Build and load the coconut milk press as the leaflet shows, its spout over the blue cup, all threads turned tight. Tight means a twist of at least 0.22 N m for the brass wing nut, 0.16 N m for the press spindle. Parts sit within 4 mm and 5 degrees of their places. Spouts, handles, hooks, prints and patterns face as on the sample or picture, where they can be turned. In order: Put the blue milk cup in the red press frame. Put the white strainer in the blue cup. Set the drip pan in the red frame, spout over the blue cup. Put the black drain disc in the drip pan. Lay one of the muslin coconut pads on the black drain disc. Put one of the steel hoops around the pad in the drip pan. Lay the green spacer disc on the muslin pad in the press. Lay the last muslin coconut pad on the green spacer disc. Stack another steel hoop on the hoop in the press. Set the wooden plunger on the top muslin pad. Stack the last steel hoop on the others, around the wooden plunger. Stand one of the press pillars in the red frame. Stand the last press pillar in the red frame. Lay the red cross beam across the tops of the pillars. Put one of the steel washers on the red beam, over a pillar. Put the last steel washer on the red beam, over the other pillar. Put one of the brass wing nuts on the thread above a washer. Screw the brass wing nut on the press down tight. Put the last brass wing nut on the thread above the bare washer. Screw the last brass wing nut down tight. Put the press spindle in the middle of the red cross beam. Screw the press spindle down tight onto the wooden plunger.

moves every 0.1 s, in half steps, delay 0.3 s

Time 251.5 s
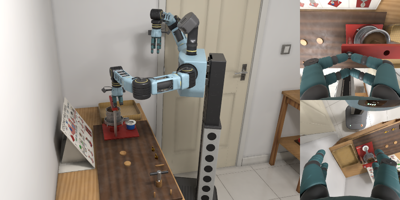C524 R515615707500600500486500401112t519434631i519566631m481566631r481434631e550583771 L456689642500600500479500598004t519509610i519489610m481493608r481507608e495633575

Lt500499500i500502499
Lt500499500i500499500r500499500
Lt500502500i500498500m500498500r500502500
Lt500505500i500495500m500495500r500505500
Lt500511499i500490499m500488500r500511500
Lt500512499m500487500r500512500
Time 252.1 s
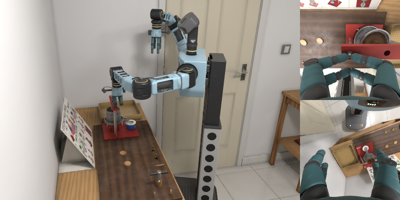C524 R515615707500600500486500401112t519434631i519566631m481566631r481434631e550583771 L456689642500600500479500598005t519509610i519488610m481493608r481507608e495633575

Lt500508499i500494499
Lt500503500r500505501
Lm500498501
Lt500499500
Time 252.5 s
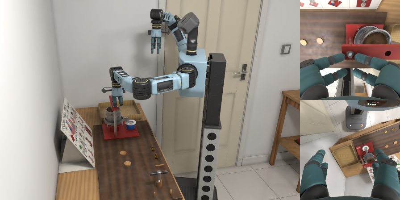C524 R515615707500600500486500401112t519434631i519566631m481566631r481434631e550583771 L456689641500600500478500598024t519520609i519480609m481483609r481517608e495633575

L502492500r500501500
L502480500
L502464500
L502452500
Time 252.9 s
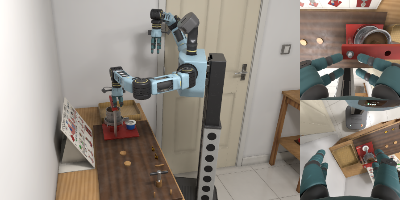C524 R515615707500600500486500401112t519434631i519566631m481566631r481434631e550583771 L456689641500600500478500598026t519521609i519479609m481479609r481520609e495633575

L502456500
L502474500
hold
hold
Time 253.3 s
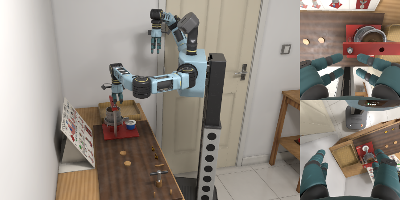C524 R515615707500600500486500401112t519434631i519566631m481566631r481434631e550583771 L456682641500600501478499598026t519521609i519479609m481479609r481521609e495630575

hold
Lt500502503i500499503m500498503r500502503
Lt500511513i500489513m500489513r500511513
Lt500526521i500473521m500472521r500527521
Lt500538519i500462519m500462519r500538519
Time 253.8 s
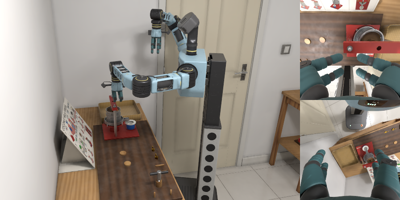C524 R515615707500600500486500401112t519434631i519566631m481566631r481434631e550583771 L456681641500600500478500598028t519522610i519478610m481478611r481522610e495630575

Lt500534510i500466511m500466511r500534511
Li500480504m500480503r500520504
Li500489500m500489500r500511500
Lr500505500
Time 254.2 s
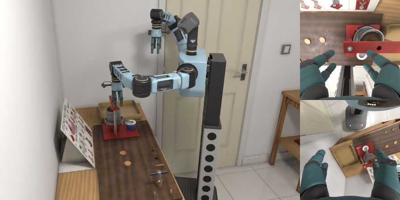C524 R515615707500600500486500401112t519434631i519566631m481566631r481434631e550583771 L456681641500600500478500598096t519558632i519445631m481445632r481555631e495630575

hold
L511494495500494500500t500488500i500511500m500511500r500488500
L522486487500484500500r500488500
L542476473500468500500t500489499i500511499
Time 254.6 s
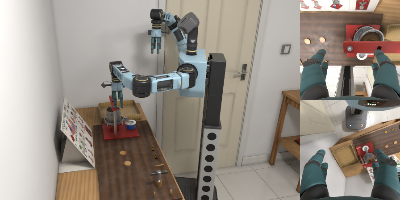C524 R515615707500600500486500401112t519434631i519566631m481566631r481434631e550583771 L456681641500600500478500598112t519566631i519435631m481435631r481566631e495630575

L562472460500452500500t500490499i500510499m500509499r500490499
L580484448500438500500t500489499i500511499m500510499r500490499
L591504440500428498500t500488500i500512500m500510500r500489500
L593536438500426498500t500487500i500513500m500511500r500488500
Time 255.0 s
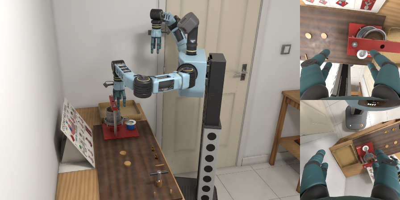C524 R515615707500600500486500401112t519434631i519566631m481566631r481434631e550583771 L462677637500600501462499592088t519552631i519447631m481447632r481553631e498629570

L591570442500426498500t500487500i500513500m500512500r500488500
L586596445498430498500t500488500i500512500m500511500r500488500
L582608449498434498500t500488500i500512500m500511500r500488500
L580612450500438498500t500490500i500512500m500512500r500488500
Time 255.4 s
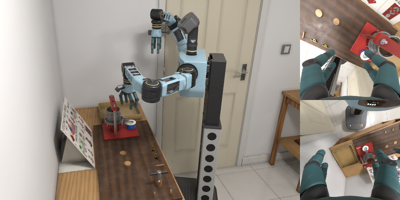C524 R515615706500600500486500401112t519434631i519566631m481566631r481434631e550583771 L477682626499600501426498567059t519537631i519461631m481459631r481540631e510631557

L580614450500440498500t500495500i500506500m500512500r500489500
L579614452500440498500t500496500i500505500m500506500r500495500
L577614452500438498500i500504500m500506500r500496500
L575610454500442498500t500496500i500506499m500505499r500495499
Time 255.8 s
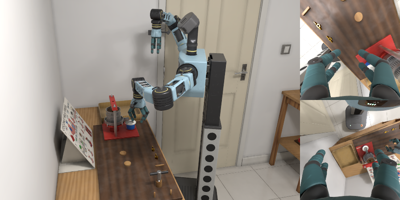C524 R515615707500600500486500401112t519434631i519566631m481566631r481434631e550583771 L491703617499600501405499532035t519524631i519473631m481472632r481527631e523636548

L569600457500446500500t500499500i500502500m500503500r500498500
L558582463498456500500
L544562474498466500500t500501500
L528540484500478500500t500501500
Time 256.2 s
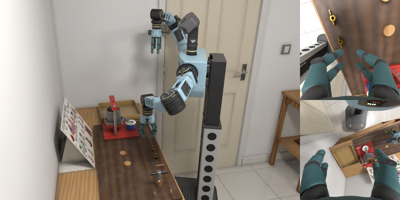C524 R515615706500600500486500401112t519434631i519566631m481566631r481434631e550583771 L504723608500600501400500495027t519521631i519478631m481478631r481522631e533638544

L515520492
L506506497500496500500
hold
hold
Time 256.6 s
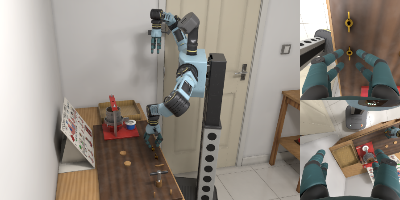C524 R515615706500600500486500401112t519434631i519566631m481566631r481434631e550583771 L510732604500600500402500479029t519522631i519477631m481477631r481523631e536639543

L502498502
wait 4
L502510500t500495500i500505500m500506500r500495500
L500520500
L500528500m500506500r500495500
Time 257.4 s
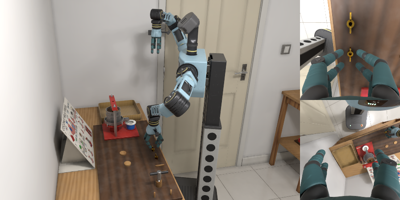C524 R515615706500600500486500401112t519434631i519566631m481566631r481434631e550583771 L510732604500600500402500479029t519523631i519477631m481477631r481523631e536639543

L502528500t500495500i500505500m500506500r500495500
L502524502t500495500i500505500m500506500r500495500
L502516500i500505500m500506500r500495500
L502508500t500495500i500505500m500506500r500495500
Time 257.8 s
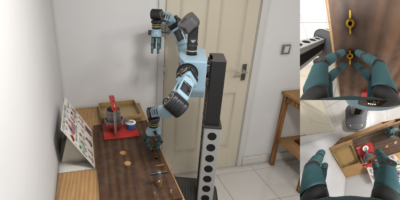C524 R515615706500600500486500401112t519434631i519566631m481566631r481434631e550583771 L510737604500600500402501479019t519517631i519482631m481484631r481517631e534641544

Lt500495500i500505500m500506500r500495500
Lt500495500i500505500m500506500r500495500
Lt500495500i500505500m500506500r500495500
Lt500495500i500505500m500501499r500497500
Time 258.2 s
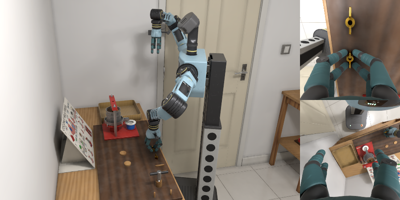C524 R515615706500600500486500401112t519434631i519566631m481566631r481434631e550583771 L510739604500600500402500479007t519511631i519488631m481490632r481512631e533642544

Lt500499500i500501500m500503499r500497499
Lt500497498i500506497m500509496r500492496
Lt500494496i500511494m500514493r500488494
Lt500492495i500513493m500516492r500486493
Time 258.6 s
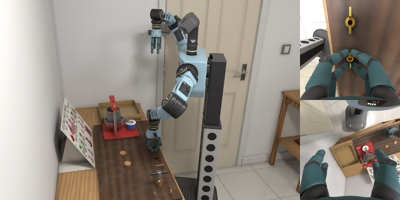C524 R515615706500600500486500401112t519434631i519566631m481566631r481434631e550583771 L510739604500600500402500479001t519508632i519490632m481492632r481510632e533642544

L502496502t500492496i500512494m500515493r500487494
L499480504500502500500t500493497i500511495m500514493
L492460511500506500500
L480440526500512500500e486484502
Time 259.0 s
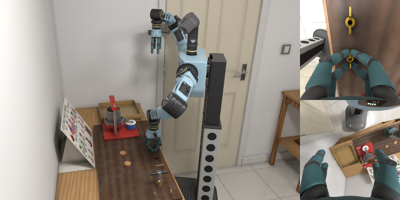C524 R515615706500600500486500401112t519434631i519566631m481566631r481434631e550583771 L510739604500600500402500479000t519507630i519492630m481494631r481509631e533642544

L466426544500522500500e466488510
L447420565500532500500e442502522
L436420580500538500500e420506537
L429420589500542500500
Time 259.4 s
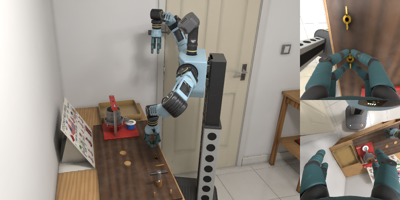C524 R515615706500600500486500401112t519434631i519566631m481566631r481434631e550583771 L507729608500600500401500486000t519507630i519492630m481494631r481509631e531640545

L427420593500544500500
L427420593500546502500
L427422593500546502500
L427422591500544502500
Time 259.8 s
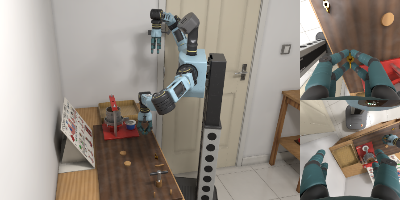C524 R515615706500600500486500401112t519434631i519566631m481566631r481434631e550583771 L493713625501600500401501514000t519507630i519492630m481494631r481509631e516640553

L427422591502544500500
L429422593502544500500
L429422593502544500500
L427422591502544502500
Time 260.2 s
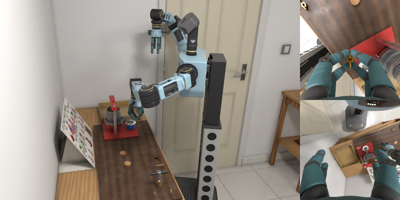C524 R515615707500600500486500401112t519434631i519566631m481566631r481434631e550583771 L481701640500600500408500538000t519507630i519492630m481494631r481509631e500638567

L427422591502544502500
L425428593502546502500
L424438595502546502500
L427456589502544502500
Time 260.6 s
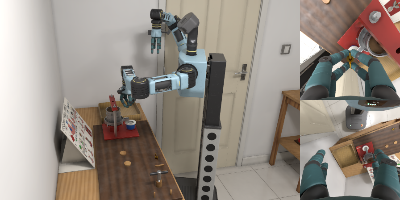C524 R515615707500600500486500401112t519434631i519566631m481566631r481434631e550583771 L467687657501600500422501562000t519507630i519492630m481494631r481509631e490633584

L432472582500540502500
L447486563501532504500
L461494545501522504500
L479498521501512504500
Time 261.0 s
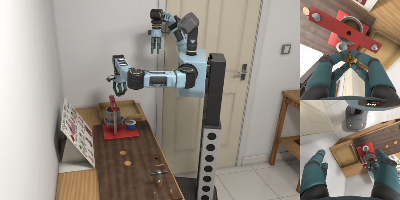C524 R515615707500600500486500401112t519434631i519566631m481566631r481434631e550583771 L454678674502600500442501582000t519507630i519492630m481494631r481509631e486629605

hold
L498500498
hold
hold
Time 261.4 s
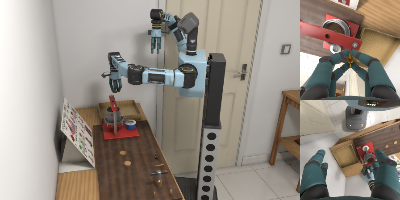C524 R515615707500600500486500401112t519434631i519566631m481566631r481434631e550583771 L449677680500600500451500587000t519507630i519492630m481494631r481509631e486628613

hold
hold
hold
hold
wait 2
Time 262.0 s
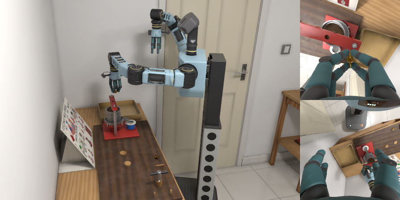C524 R515615707500600500486500401112t519434631i519566631m481566631r481434631e550583771 L449677680500600500451500587000t519507630i519492630m481494631r481509631e486628613

hold
hold
L501500496
hold
hold
L502498498
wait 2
L500500498
L496500497500502500500
L488504498500504500500
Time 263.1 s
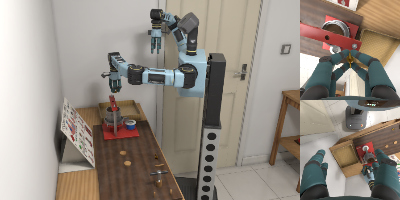C524 R515615707500600500486500401112t519434631i519566631m481566631r481434631e550583771 L448677680500600500451500587000t519507630i519492630m481494631r481509631e486628613

L482506500500504500500
L478508499500506500500
L478508499500506500500
L482506498
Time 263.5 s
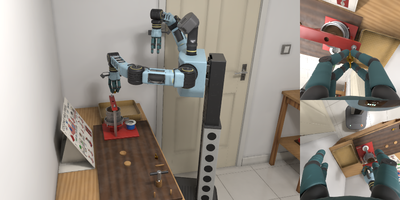C524 R515615707500600500486500401112t519434631i519566631m481566631r481434631e550583771 L446678680500600500453500588000t519507630i519492630m481494631r481509631e486628615

L488502498
L494500499500502502500
hold
hold
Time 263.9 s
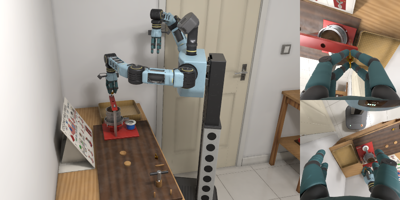C524 R515615707500600500486500401112t519434631i519566631m481566631r481434631e550583771 L443679680501600500455500589000t519507630i519492630m481494631r481509631e487629617

Lr500486493
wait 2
L503500496
L503502496500498500500
hold
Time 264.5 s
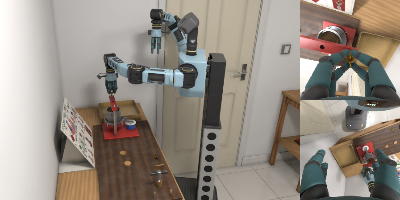C524 R515615707500600500486500401112t519434631i519566631m481566631r481434631e550583771 L442679680500600500456500590000t519507630i519492630m481494631r481509631e487629618

L503504496
L502504498
L502504498
L502504498
L502506498
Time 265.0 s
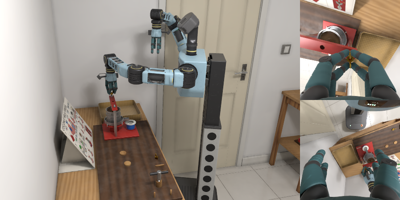C524 R515615707500600500486500401112t519434631i519566631m481566631r481434631e550583771 L442680680500600500455500589000t519507630i519492630m481494631r481509631e487629618

L503508496
L502508498
L502506498
hold
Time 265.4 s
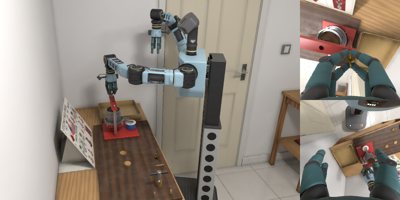C524 R515615707500600500486500401112t519434631i519566631m481566631r481434631e550583771 L442681680500600500455500589000t519507630i519492630m481494631r481509631e487630618

L503500496
hold
hold
L503498496500546500500t500495498i500508496m500511495r500490495
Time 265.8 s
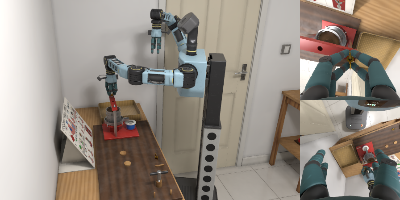C524 R515615707500600500486500401112t519434631i519566631m481566631r481434631e550583771 L442682680500600500455500589000t519508630i519492630m481494631r481509631e487630618

L503498496500592500500t500498500i500503499m500504499r500496499
L502498498500622500500t500501500i500499500m500499500r500501500
L502498498502628500500t500502500i500498500m500497500r500502500
L502498498502630500500
L502498498500624500500
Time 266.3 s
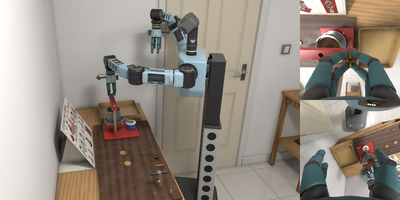C524 R515615707500600500486500401112t519434631i519566631m481566631r481434631e550583771 L442682680500600500498500600001t519508631i519491631m481493632r481510631e487630618

L502498498500586500500
L502498498500542500500
Lr500498499
Li500502499
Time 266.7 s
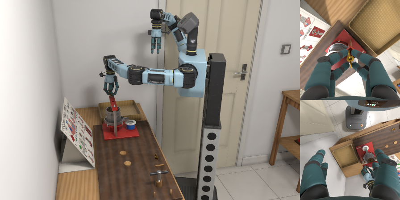C524 R515615707500600500486500401112t519434631i519566631m481566631r481434631e550583771 L442682680501600500565500576005t519510631i519488631m481491631r481513632e487630618

Lr500497499
L502498498502500502500
L502486498505500507500i500502499r500497499
L503472496511500512500
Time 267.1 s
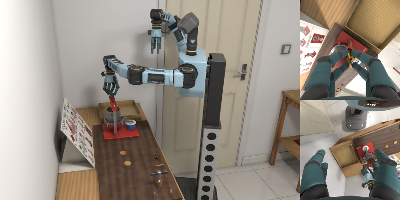C524 R515615707500600500486500401112t519434631i519566631m481566631r481434631e550583771 L442682680501600500569500573005t519510631i519489631m481491631r481513631e487630618

L505466495519500521500
L507468491528500530500
L500478484534500535500
L493488477534502533500t500501500i500500501m500497500r500501500
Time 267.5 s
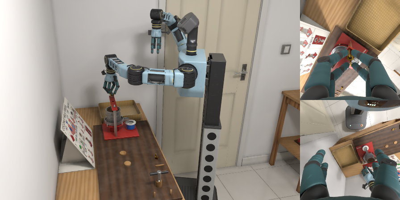C524 R515615707500600500486500401112t519434631i519566631m481566631r481434631e550583771 L442679680494600506569500573004t519510631i519490630m481491631r481512631e486629612

L481500475525502526500i500499501
L470510480516500516500m500498500
L464516495
L466518510504500503500i500499500
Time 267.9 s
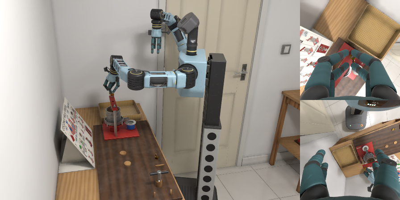C524 R515615707500600500486500401112t519434631i519566631m481566631r481434631e550583771 L440676677474593525569500572004t519510631i519490631m481489631r481511631e487630595

L476514525t500501500
L489508535
L504502541
L520500545r500502501
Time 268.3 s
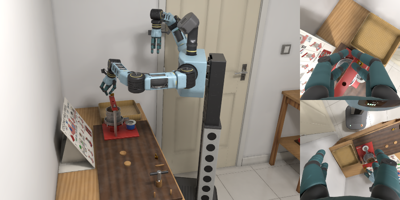C524 R515615707500600500486500401112t519434631i519566631m481566631r481434631e550583771 L434679678471592528569499572006t519511631i519489631m481489631r481511631e487632596

L534500545r500506503
L545502540r500509504
L551502527r500510504
L549500509r500509503
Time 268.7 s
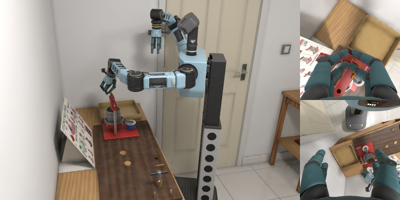C524 R515615706500600500486500401112t519434631i519566631m481566631r481434631e550583771 L435679685471591528569500572007t519512631i519489631m481489631r481505628e486632602

L540498487r500502501
L532500470r500499499
L518502456m500503499r500497499
L501502448
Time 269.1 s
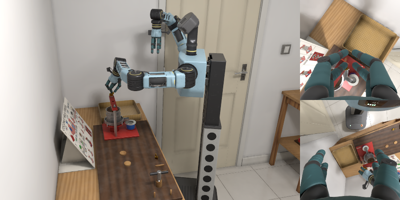C524 R515615707500600500486500401112t519434631i519566631m481566631r481434631e550583771 L443679689470591528569500572007t519512631i519489631m481486632r481515632e486632601

L481502447
L468502451m500496501
L457502462m500494502
L455500478m500493502
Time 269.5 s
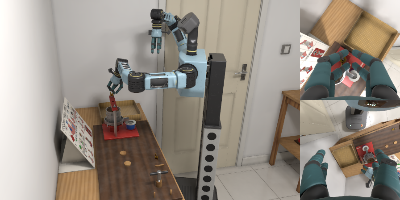C524 R516615707500600500486500401112t519434631i519566631m481566631r481434631e550583771 L444679681471591528569500572007t519512631i519489631m481493630r481512631e488633594

L458498496
L466498511m500499500
L476498527m500501500
L489498539r500498499
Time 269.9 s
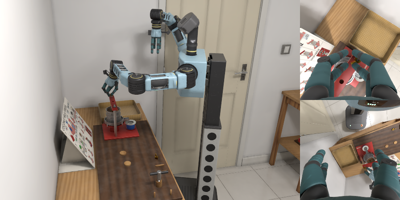C524 R515615706500600500486500401112t519434631i519566631m481566631r481434631e550583771 L436680676472592528569499572007t519512631i519489631m481487631r481514632e488633593

L508498547
L523500552r500503501
L538500548r500506503
L549500539r500509504
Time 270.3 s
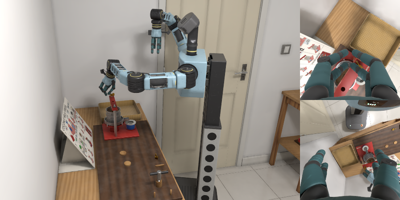C524 R515615706500600500486500401112t519434631i519566631m481566631r481434631e550583771 L433680682472592528569499572007t519512631i519489631m481488631r481506629e487633600

L552500521r500511504
L548500503
L537500483r500501500
L529500468m500503499
